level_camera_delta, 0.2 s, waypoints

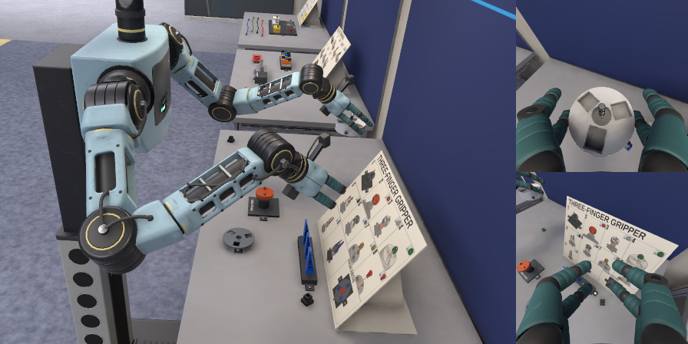R 181 515 821, 62 64 46, 60 0 -80, 27, tips 19 -22 131, 19 22 131, -19 21 131, -19 -22 131. L 335 558 1327, 71 64 28, 36 0 -93, 110, tips 19 63 131, 19 -63 131, -19 -52 134, -19 51 134. Base. Camera 837, 3 50 87, 100 -6 0

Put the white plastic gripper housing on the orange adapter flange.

R499484500500500500501t500500500i500500500m500500500r500500500 L500484500500500500499i500500501m500515502r500485501 B500500500
